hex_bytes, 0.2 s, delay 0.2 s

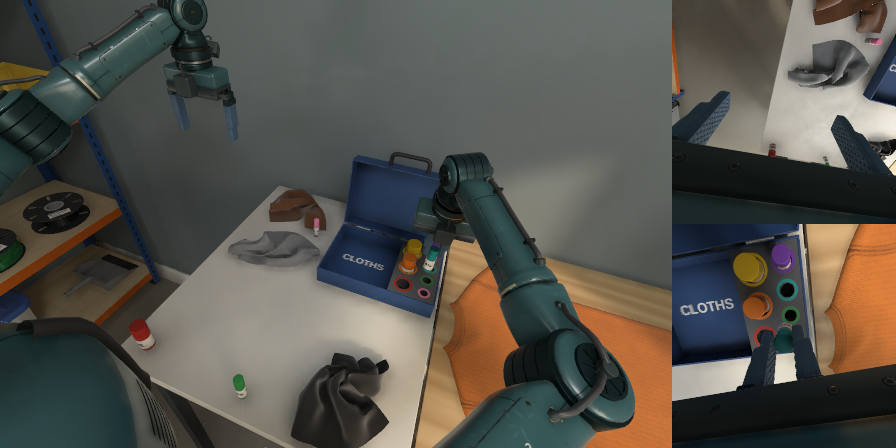R 224 460 481, 5 98 19, 96 1 -30, 19. L -251 295 647, 0 100 0, 94 0 -35, 110. Base. Camera 605, 3 64 77, 100 -5 0

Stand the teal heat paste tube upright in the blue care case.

88981B8C77F580082BDCE800800800800800800000800800800
